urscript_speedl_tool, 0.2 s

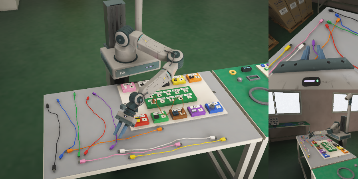R -93 1179 1101, -47 61 -64, -80 1 60, 25. Base. Camera 1241, 0 62 79, 100 0 0

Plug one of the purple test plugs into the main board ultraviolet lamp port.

speedl(in_tool([0.012, -0.003, 0.059, -0.02, 0.00, 0.01]), a=5)
rq_move(197)
set_base([0.000, 0.000, 0.00])
